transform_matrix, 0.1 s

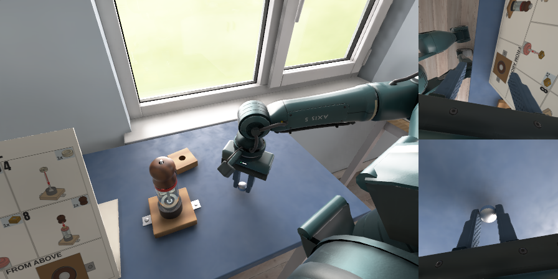R 327 -314 29, 0 -1 -100, 89 46 0, 24. L 318 150 183, -1 0 -100, 95 -30 -1, 66. Base. Head -35 40. Camera 100 -49 468, 63 -44 -64, -57 -82 0
right matrix: -0.461 0.888 0.002 0.327 0.888 0.461 -0.006 -0.314 -0.006 -0.001 -1.000 0.029; gripper: 0.024
left matrix: 0.299 0.954 -0.008 0.318 0.954 -0.299 -0.002 0.150 -0.004 -0.007 -1.000 0.183; gripper: 0.066
base: 0.000 0.000 0.000
head: -0.605 0.695

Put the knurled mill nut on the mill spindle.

right matrix: -0.541 0.841 0.004 0.334 0.841 0.541 -0.005 -0.301 -0.006 0.000 -1.000 0.071; gripper: 0.015
left matrix: 0.299 0.954 -0.008 0.317 0.954 -0.299 -0.002 0.150 -0.004 -0.007 -1.000 0.183
